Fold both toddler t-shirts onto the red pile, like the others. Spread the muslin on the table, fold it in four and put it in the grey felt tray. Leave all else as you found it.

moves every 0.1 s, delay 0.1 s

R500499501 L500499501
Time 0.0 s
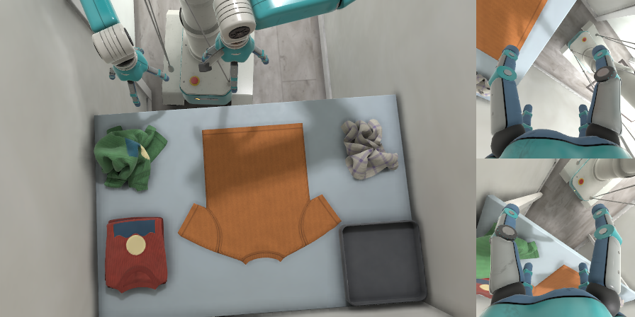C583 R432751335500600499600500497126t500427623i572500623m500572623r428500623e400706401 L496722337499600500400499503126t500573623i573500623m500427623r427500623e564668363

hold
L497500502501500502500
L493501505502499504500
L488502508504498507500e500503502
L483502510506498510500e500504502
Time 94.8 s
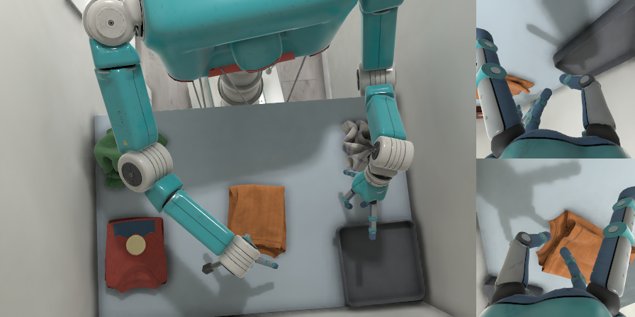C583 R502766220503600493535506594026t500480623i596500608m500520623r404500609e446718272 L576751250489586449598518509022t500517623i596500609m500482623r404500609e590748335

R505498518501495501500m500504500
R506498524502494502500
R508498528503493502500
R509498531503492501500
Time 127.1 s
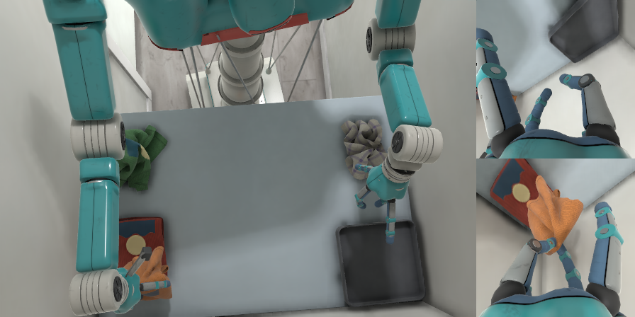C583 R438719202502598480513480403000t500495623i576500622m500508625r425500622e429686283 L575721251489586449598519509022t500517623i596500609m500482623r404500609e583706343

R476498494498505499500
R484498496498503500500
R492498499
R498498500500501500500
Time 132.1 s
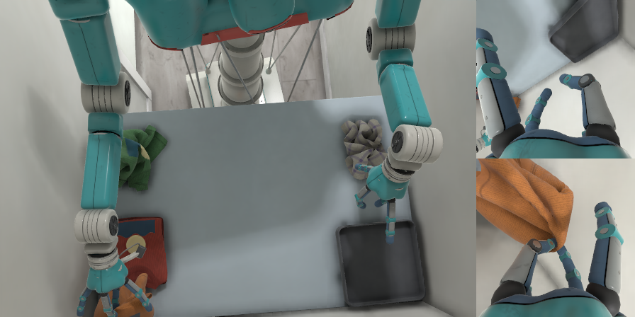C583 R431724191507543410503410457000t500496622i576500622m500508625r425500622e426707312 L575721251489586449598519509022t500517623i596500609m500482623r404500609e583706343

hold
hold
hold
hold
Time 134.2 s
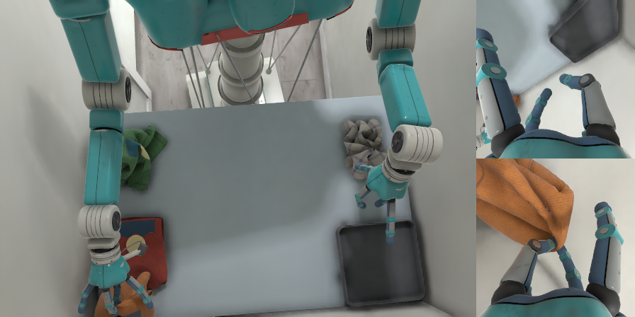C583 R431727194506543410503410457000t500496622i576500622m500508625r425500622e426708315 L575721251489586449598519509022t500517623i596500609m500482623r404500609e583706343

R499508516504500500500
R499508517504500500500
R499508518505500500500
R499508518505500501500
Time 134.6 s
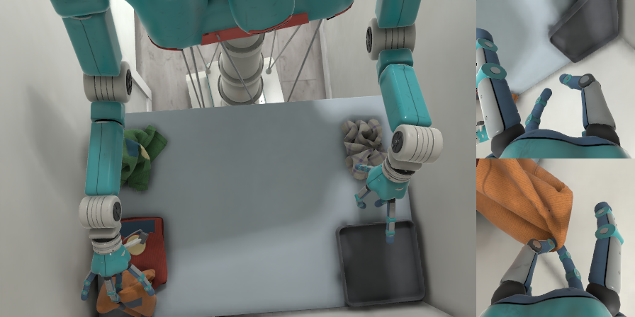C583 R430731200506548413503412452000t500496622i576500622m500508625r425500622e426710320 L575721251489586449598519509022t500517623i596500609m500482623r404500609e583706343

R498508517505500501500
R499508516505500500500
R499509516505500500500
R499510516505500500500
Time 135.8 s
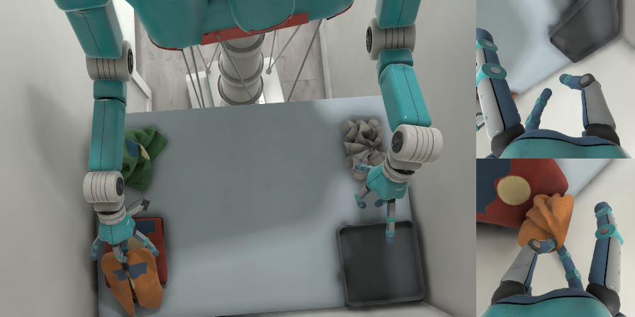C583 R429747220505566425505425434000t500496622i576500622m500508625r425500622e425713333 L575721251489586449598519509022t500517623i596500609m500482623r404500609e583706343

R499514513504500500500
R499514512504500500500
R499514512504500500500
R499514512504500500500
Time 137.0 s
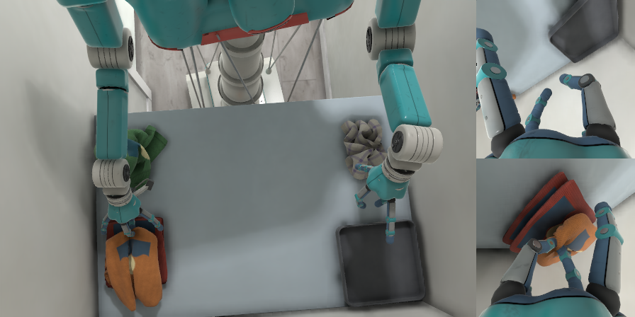C583 R428766233505576436506435424000t500496622i576500622m500508625r425500622e425713340 L575721251489585449598519509022t500517623i596500609m500482623r404500609e583706343

hold
hold
hold
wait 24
R500493499
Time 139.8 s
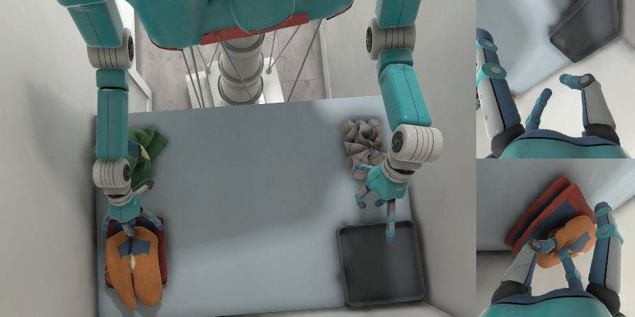C583 R428766233505576436506435424000t500496622i576500622m500508625r425500622e425713340 L575721251489585449598519509022t500517623i596500609m500482623r404500609e583706343

R500487496501500500500
R500479491502500500500
R501472487502500500500
R501465484503500500500
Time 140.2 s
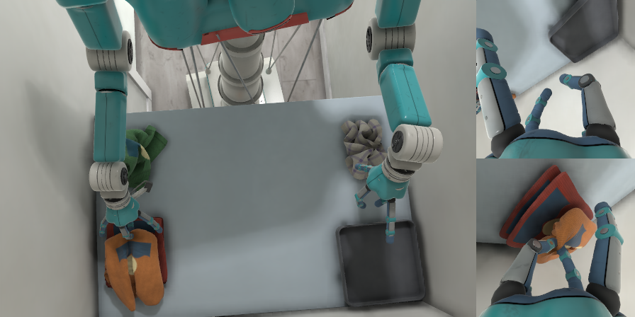C583 R428758230505578437506437422000t500496622i576500622m500508625r425500622e424713336 L575721251489585449598519509022t500517623i596500609m500482623r404500609e583706343

R501462482504500501500e501497475
R503461481505500501500
R504461481506500500500
R504462484506500500500
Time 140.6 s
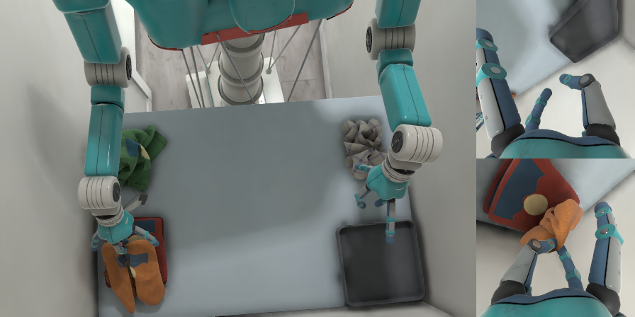C583 R429744223504582442506442419000t500496622i576500622m500508625r425500622e425712328 L575721251489585449598519509022t500517623i596500609m500482623r404500609e583706343

R506463489505500501500
R512464496505498502500
R519465502506497502500
R527468505507496502500
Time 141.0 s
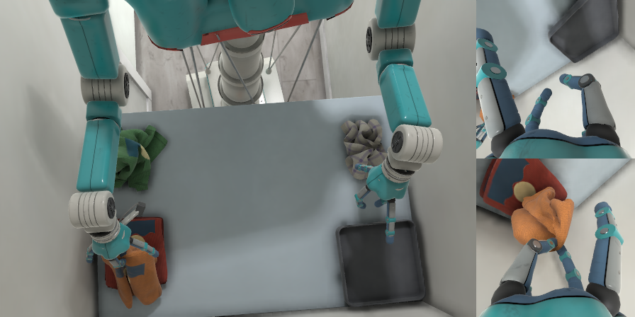C583 R434727220504587450509450414000t500496622i576500622m500508625r425500622e425708314 L575721251489585449598519509022t500517623i596500609m500482623r404500609e583706343

R534472507506496502500
R536481509505496502500
R535490511505496501500
R533496513504495500500
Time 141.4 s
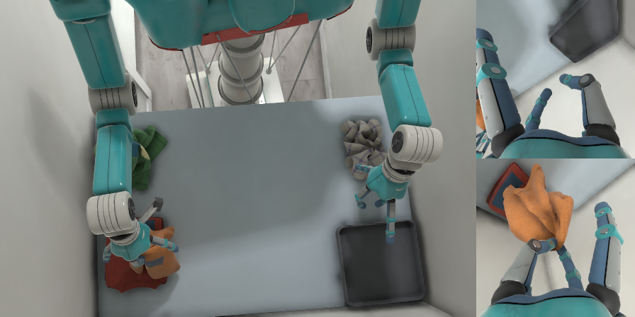C583 R449719224504591458516458411000t500496622i576500622m500508625r425500622e432706308 L575721251489586449598519509022t500517623i596500609m500482623r404500609e583706343

R532498515502494499500
R532499518502494498500
R533499521502495498500
R533499524502495498500
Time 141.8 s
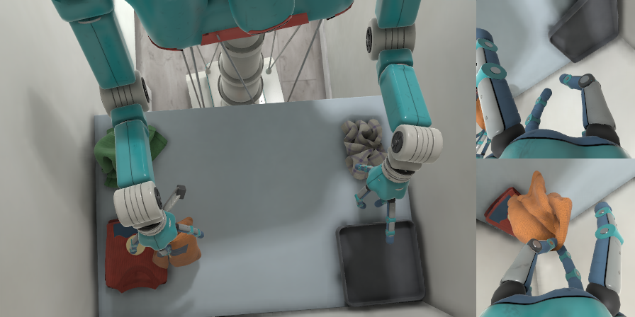C583 R463719231509592462523461411000t500496622i576500622m500508625r425500622e438707311 L575721251489586449598519509022t500517623i596500609m500482623r404500609e583706343

R533499526502494498500
R531500526502495498500
R527500524502496499500
R521499519501496499500
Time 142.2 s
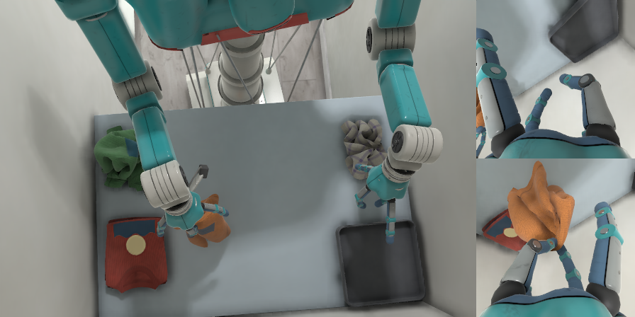C583 R477720242514593465528462412000t500496622i576500622m500508625r425500622e444708317 L575721251489586449598519509022t500517623i596500609m500482623r404500609e583706343

R514499514
R507499507
hold
hold
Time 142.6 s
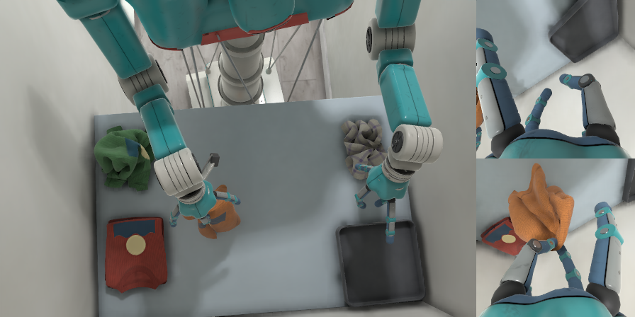C583 R481720246515593465530462412000t500496622i576500622m500508625r425500622e445709319 L575721251489585449598519509022t500517623i596500609m500482623r404500609e583706343

hold
hold
hold
hold
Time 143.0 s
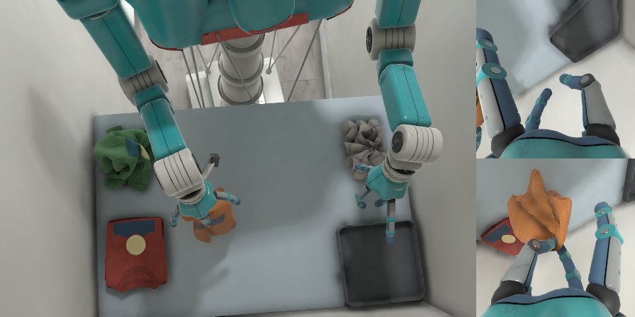C583 R481720245515593465530462412000t500496622i576500622m500508625r425500622e445709319 L575721251489585449598519509022t500517623i596500609m500482623r404500609e583706343

hold
hold
hold
Re487500493
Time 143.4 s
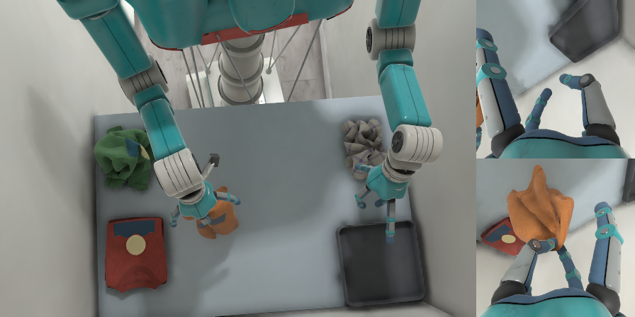C583 R481720245515593466530462412000t500496622i576500622m500508625r425500622e445709319 L575721251489586449598519509022t500517623i596500609m500482623r404500609e583706343

Re471498485
Re464495480
Re463492479
Re464489478
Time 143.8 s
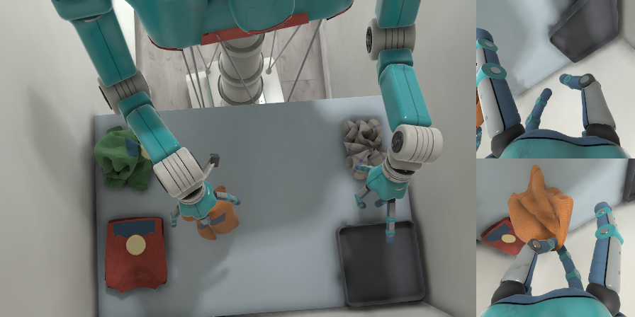C583 R481720245515593465530462412000t500496622i576500622m500508625r425500622e431707311 L575721251489585449598519509022t500517623i596500609m500482623r404500609e583706343

Re466486477
Re468483477
Re470480476
Re471477476
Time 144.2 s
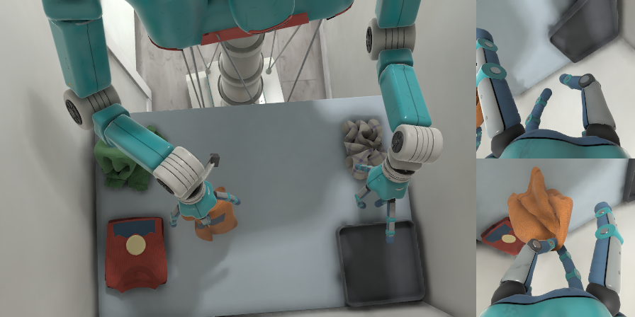C583 R481720245515593465530462412000t500496622i576500622m500508625r425500622e417700301 L575721251489585449598519509022t500517623i596500609m500482623r404500609e583706343

Re474475476
R499498500e481480482
Re491490492
R500498501
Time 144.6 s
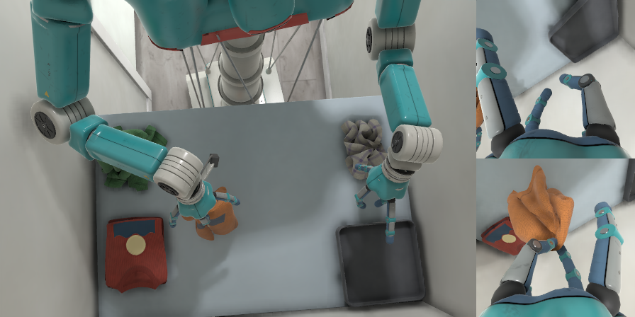C583 R480720245515593465530462412000t500496622i576500622m500508625r425500622e409692294 L575721251489586449598519509022t500517623i596500609m500482623r404500609e583706343

hold
hold
hold
hold
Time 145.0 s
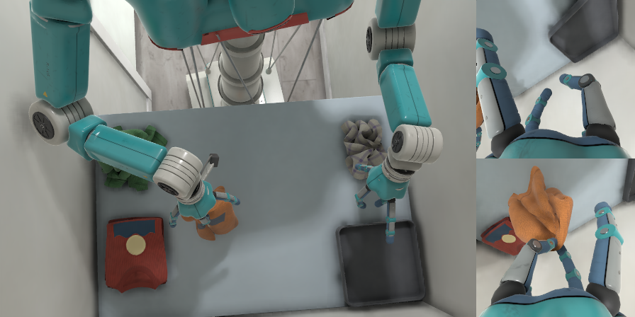C583 R480720245515593466530462412000t500496622i576500622m500508625r425500622e409692294 L575721251489586449598519509022t500517623i596500609m500482623r404500609e583706343

hold
hold
hold
hold
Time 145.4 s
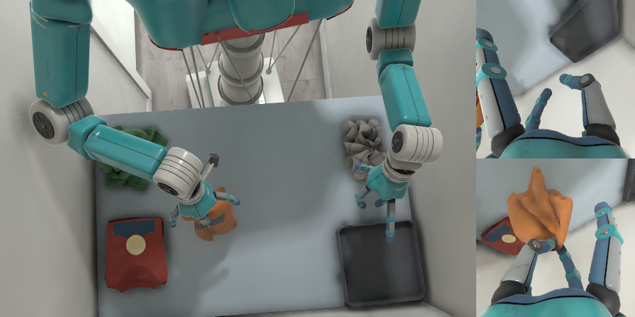C583 R481720245515593466530462412000t500496622i576500622m500508625r425500622e410692294 L575721251489586449598519509022t500517623i596500609m500482623r404500609e583706343

hold
hold
hold
hold
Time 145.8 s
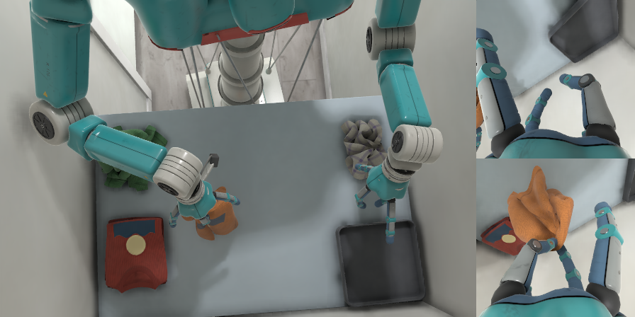C583 R481720245515593466530462412000t500496622i576500622m500508625r425500622e410692294 L575721251489586449598519509022t500517623i596500609m500482623r404500609e583706343

hold
hold
hold
hold
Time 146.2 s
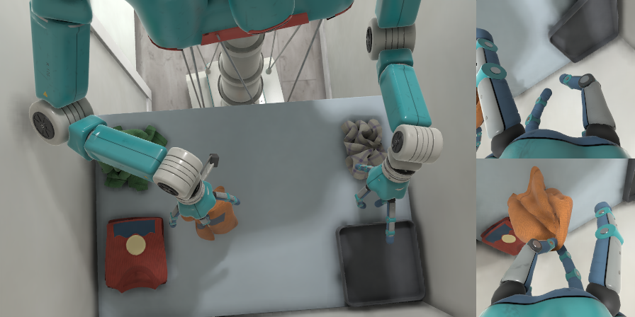C583 R481720245515593466530462412000t500496622i576500622m500508625r425500622e410692294 L575721251489586449598519509022t500517623i596500609m500482623r404500609e583706343

hold
hold
hold
hold
hold
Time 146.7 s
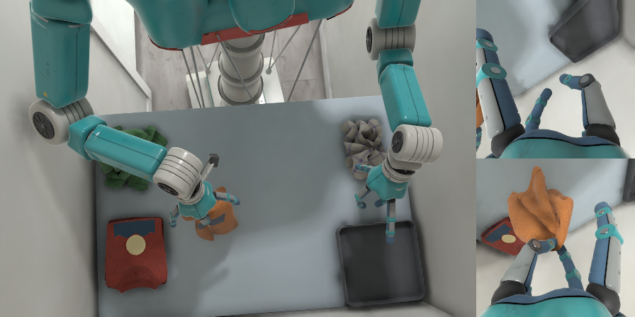C583 R481720245515593466530462412000t500496622i576500622m500508625r425500622e410692294 L575721251489586449598519509022t500517623i596500609m500482623r404500609e583706343

hold
hold
hold
hold
hold
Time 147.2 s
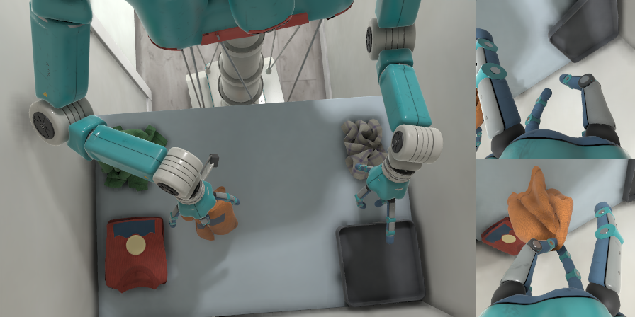C583 R481720245515593466530462412000t500496622i576500622m500508625r425500622e410692294 L575721251489586449598519509022t500517623i596500609m500482623r404500609e583706343

hold
hold
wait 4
R505499503501500499500
R510499506501499499500
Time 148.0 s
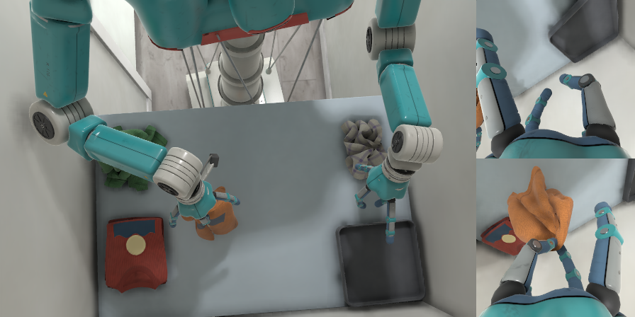C583 R481720246515593466530463412000t500496622i576500622m500508625r425500622e410692294 L575721251489586449598519509022t500517623i596500609m500482623r404500609e583706343

R517499510501498498500
R522499514502497497500
R525499518503497497500
R526500520503497497500
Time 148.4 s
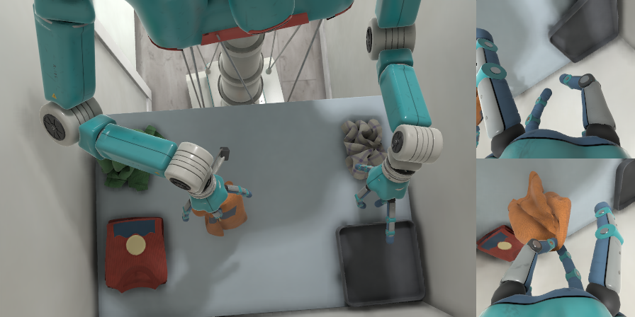C583 R489720250519593469532464412000t500496622i576500622m500508625r425500622e414693294 L575721251489586449598519509022t500517623i596500609m500482623r404500609e583706343

R525501520503497496500
R522501521503497496500
R519501522503497497500
R516502523503497497500
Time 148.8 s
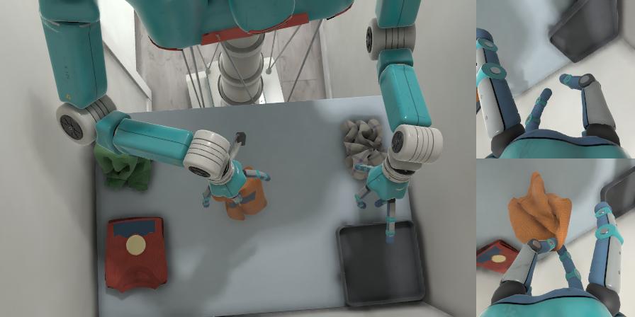C583 R500721260526593475534467412000t500496622i576500622m500508625r425500622e422697296 L575721251489586449598519509022t500517623i596500609m500482623r404500609e583706343

R513503524503497497500
R511503524503498497500
R509504528504500499500
R507506532506501501500
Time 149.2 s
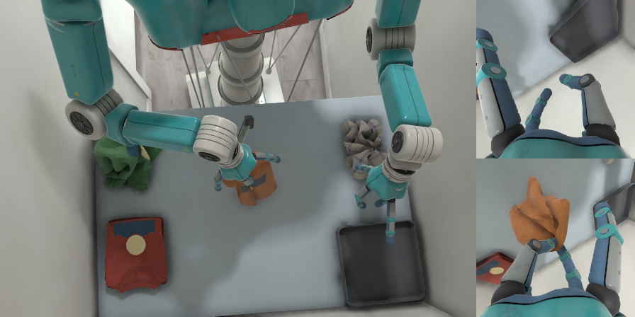C583 R505723271530593480535470411000t500496622i576500622m500508625r425500622e424700300 L575721251489586449598519509022t500517623i596500609m500482623r404500609e583706343

R506507535506502501500
R505510536506502501500
R504512533506502501500
R503513527506502501500
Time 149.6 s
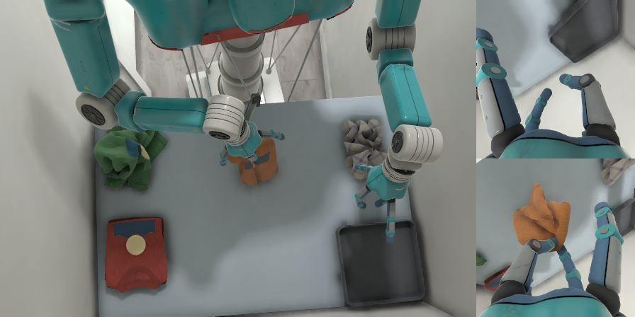C583 R507728286528595488533479408000t500496622i576500622m500508625r425500622e427705307 L575721251489586449598519509022t500517623i596500609m500482623r404500609e583706343

R502514518505503502500
R501516509505504503500
R500519499505505504500
R501521491505506506500
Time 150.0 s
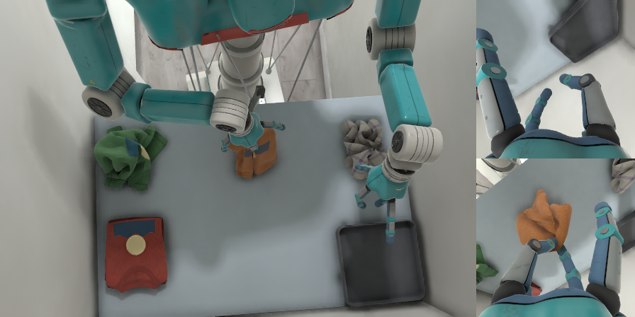C583 R508735290523597494528487405000t500496622i576500622m500508625r425500622e429707311 L575721251489585449598519509022t500517623i596500609m500482623r404500609e583706343

R501523484505506507500
R502525480504506507500
R502526479504507507500
R501525479504507506500
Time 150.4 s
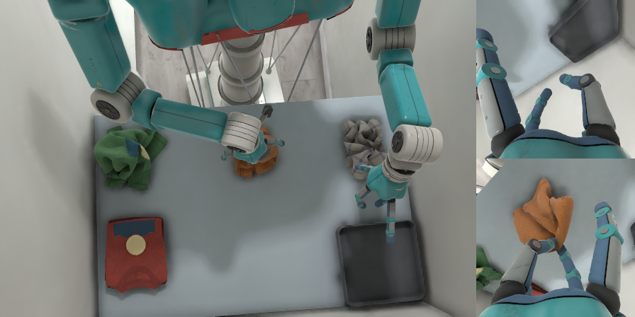C583 R509747282512599499520497402000t500496622i576500622m500508625r425500622e435706308 L575721251489586449598519509022t500517623i596500609m500482623r404500609e583706343

R501523479502505505500
R501521479500504504500
R502520479500503503500
R502519479500503503500
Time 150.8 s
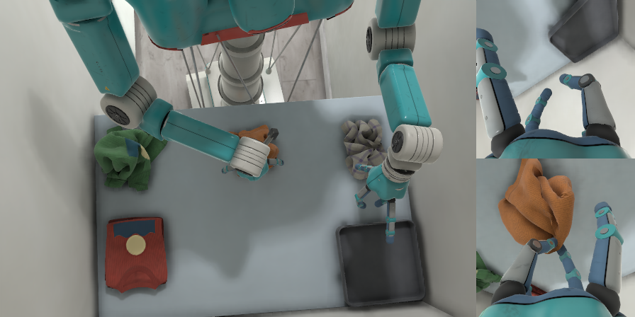C583 R509757273506600501513500401000t500496622i576500622m500508625r425500622e441703305 L575721251489586449598519509022t500517623i596500609m500482623r404500609e583706343

R502518478499503503500
R501518477499503503500
R501517477500503503500
R501517477500503502500
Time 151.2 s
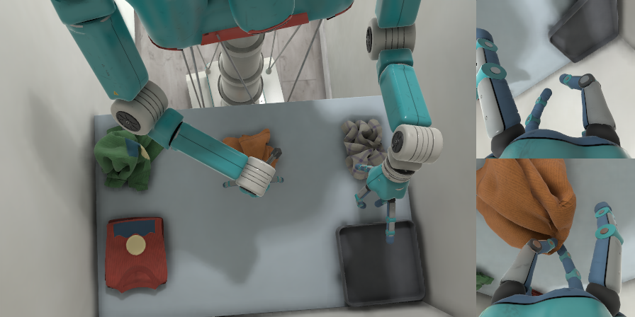C583 R510765263501600501509501400000t500496622i576500622m500508625r425500622e448699300 L575721251489585449598519509022t500517623i596500609m500482623r404500609e583706343

R502515479
R501513481
R500509485
R500506490
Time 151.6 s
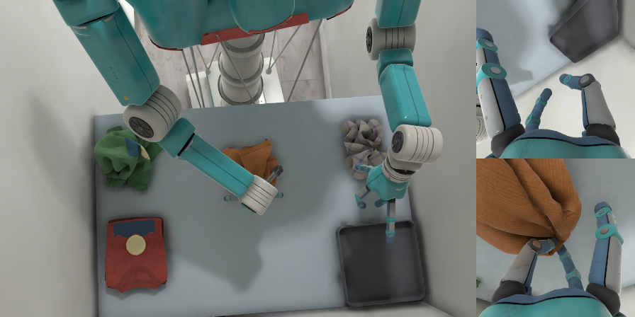C583 R510771255500600501507501400000t500496622i576500622m500508625r425500622e454695297 L575721251489586449598519509022t500517623i596500609m500482623r404500609e583706343

hold
hold
hold
R500499500
R500499500
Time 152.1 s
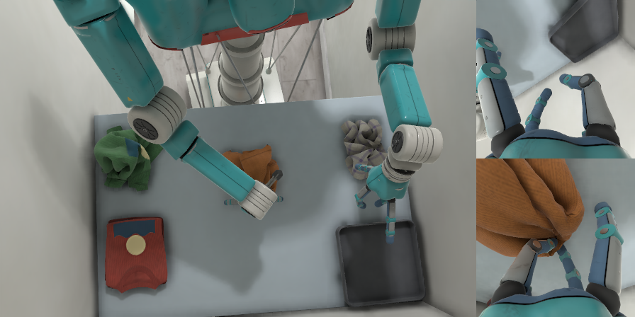C583 R511773253500600501507500400000t500496622i576500622m500508625r425500622e457693296 L575721251489585449598519509022t500517623i596500609m500482623r404500609e583706343

hold
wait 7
Rt500530473i501500499m500457451r499500500
Rt500515486i508500496m500471473r492500496
Rt500492498i515500491m500500493r486500492
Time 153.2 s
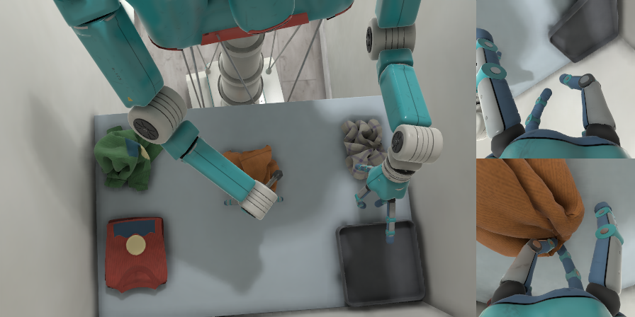C583 R511773253500600500507500400000t500495622i577500621m500508625r423500621e457693296 L575721251489586449598519509022t500517623i596500609m500482623r404500609e583706343

Rt500479501i516500490m500517498r485500491
Rt500477502i513500490m500520499r487500491
Rt500481502i509500493r490500493
Rt500494500m500509501
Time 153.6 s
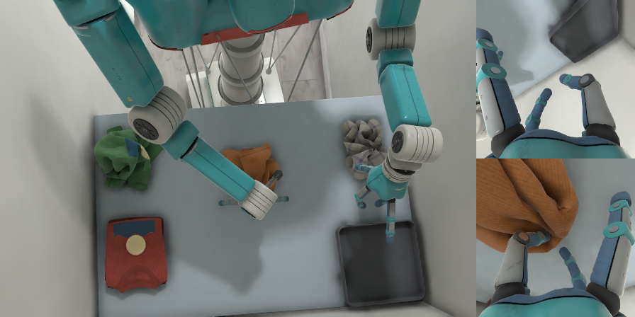C583 R511773253500600500507500400031t500476623i592500612m500521622r408500612e457693296 L575721251489586449598519509022t500517623i596500609m500482623r404500609e583706343

Rm500502501
Rt500502501
hold
Rr498500498
R500497500
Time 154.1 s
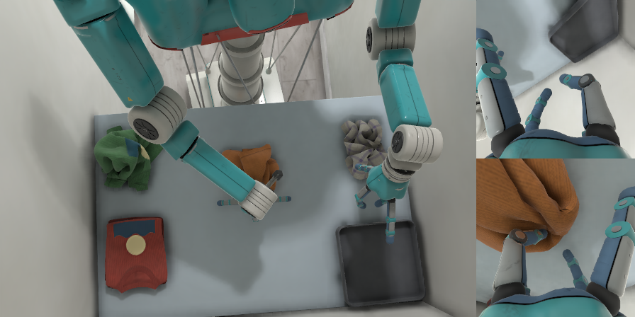C583 R511773253500600500507500400039t500474623i596500608m500526623r405500610e457693296 L575721251489586449598519509022t500517623i596500609m500482623r404500609e583706343

R500493499
R500484500499499500500
R500476503499498500500
R499471506500497501500e483503496
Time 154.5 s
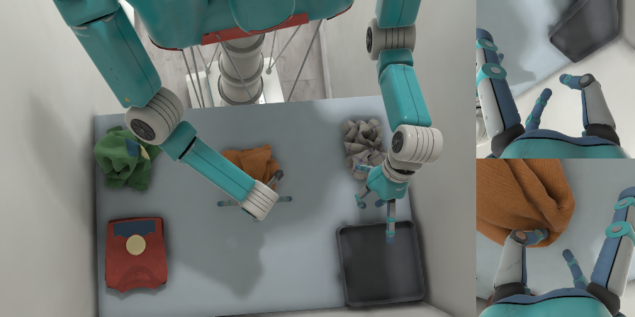C583 R511767253500600499509499400038t500474624i596500608m500526623r405500610e454694295 L575721251489586449598519509022t500517623i596500609m500482623r404500609e583706343

R500471510500496501500e485503497
R501477515500495500500e487505502
R502484523500495500500
R503488530500495500500
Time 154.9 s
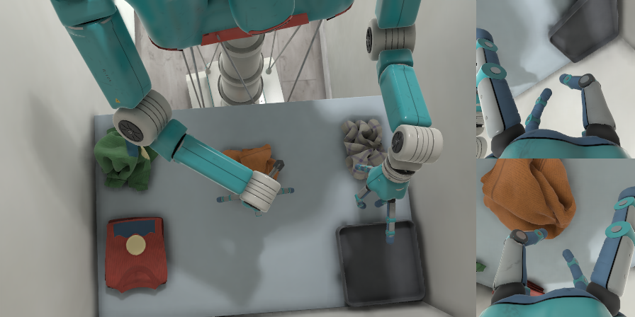C583 R511757259500600499516499401038t500474624i596500608m500526623r405500610e448697296 L575721251489585449598519509022t500517623i596500609m500482623r404500609e583706343

R504490535500494500500
R505493537501494500500
R505495536501494500500
R505498534500494500500
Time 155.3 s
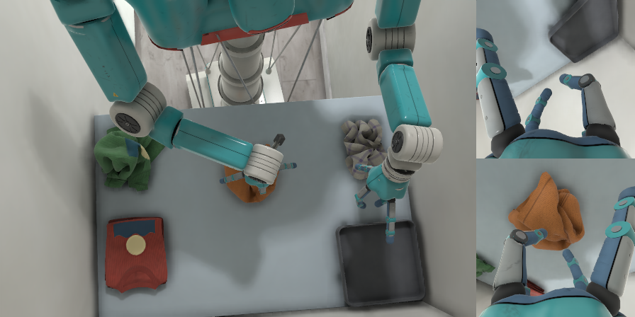C583 R513754273500600500523500403038t500474624i596500608m500526623r405500610e446700300 L575721251489586449598519509022t500517623i596500609m500482623r404500609e583706343

R505501531500495500500
R505503528500495500500
R504504524500496500500
R503504518500497500500
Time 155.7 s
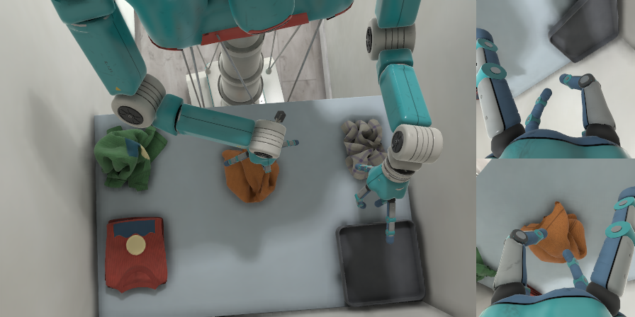C583 R515756287500600499531499405038t500474624i596500608m500526623r405500610e445704307 L575721251489586449598519509022t500517623i596500609m500482623r404500609e583706343

R503502511500498500500
hold
R500499502
hold
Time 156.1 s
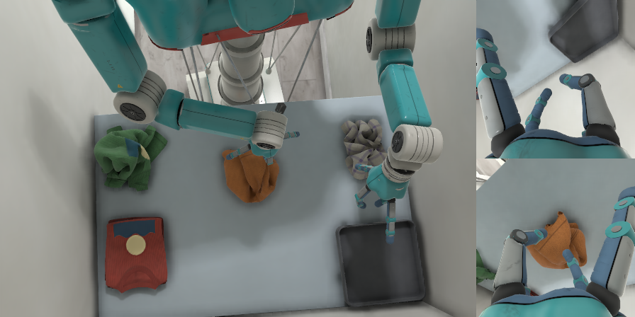C583 R516757290500600499533499406038t500474624i596500608m500526623r405500610e445705309 L575721251489586449598519509022t500517623i596500609m500482623r404500609e583706343

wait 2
R501502502498501500500t500503500m500497500r499500499
R502505504496502499500t500505498m500495498
R504510507493503497500t500511495i496500503m500485494r501500501
R505514508490505497500t500504499i499500500m500496499r498500498
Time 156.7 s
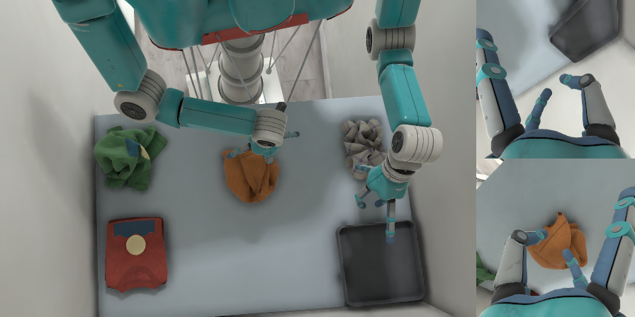C583 R516758290501600495531495405032t500477623i596500608m500523622r406500610e445706311 L575721251489586449598519509022t500517623i596500609m500482623r404500609e583706343

R505517507488506496500t500507498i497500503m500491497r500500499
R505519505488506496500t500495503i503500498m500506503r497500498
R504520503489506496500t500495502r497500497e499504510
R504520501490505496500m500507503r497500497
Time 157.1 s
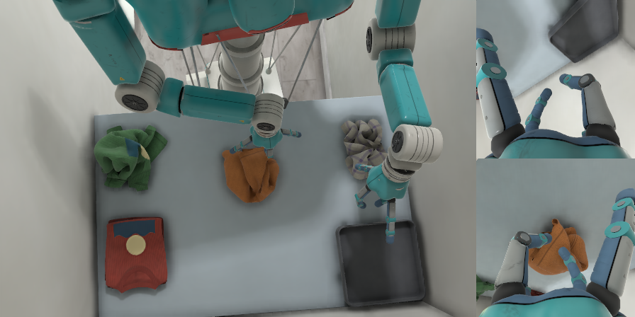C583 R518765292505598480523480405019t500483621i595500610m500516620r407500611e444708316 L575721251489585449598519509022t500517623i596500609m500482623r404500609e583706343

R502519498492504497500
R501516497494503498500
R501512497
R500507497499500499500
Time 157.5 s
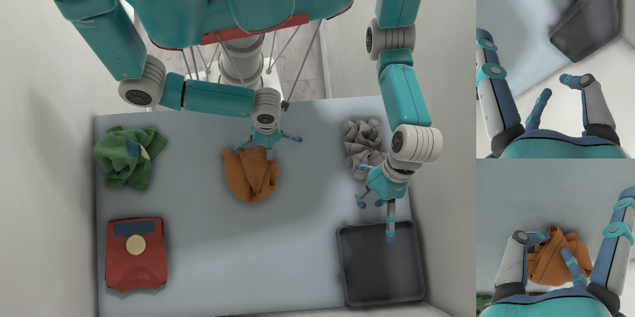C583 R520775291508594468515467407031t500477623i597500608m500522623r404500609e445709319 L575721251489585449598519509022t500517623i596500609m500482623r404500609e583706343

R500503498
hold
hold
hold
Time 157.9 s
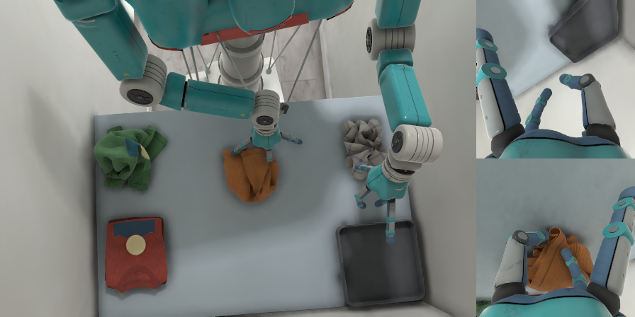C583 R520776290508594467515466407031t500477623i597500608m500522623r404500608e446709319 L575721251489585449598519509022t500517623i596500609m500482623r404500609e583706343

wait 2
R499499500
Rt500503500m500497500
Rt500505500m500495500
Rt500505500
Rt500505500m500495500
Rt500505500m500495500
